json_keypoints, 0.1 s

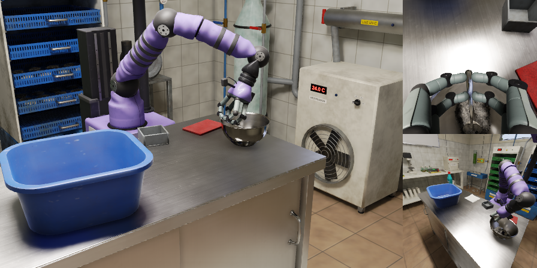R 522 142 91, -9 -48 -87, -98 19 0, 6, tips 18 -12 130, 18 10 130, -18 10 131, -18 -10 131. Camera 1690 -854 619, -75 57 -35, 61 79 -1
{"arm": {"points": [533.1, 199.5, 195.3, 534.8, 138.9, 90.9, 508.9, 144.1, 90.9], "thumb": [18.3, -12.0, 130.1], "index": [18.4, 10.4, 130.0], "middle": [-18.4, 10.0, 130.8], "ring": [-18.4, -10.1, 131.0]}}

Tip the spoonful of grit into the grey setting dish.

{"arm": {"points": [532.2, 188.3, 202.0, 533.8, 145.5, 89.5, 514.2, 149.4, 89.5], "thumb": [18.3, -4.9, 125.9], "index": [18.4, -1.5, 122.2], "middle": [-18.4, -2.8, 122.9], "ring": [-18.4, 3.0, 122.9]}}
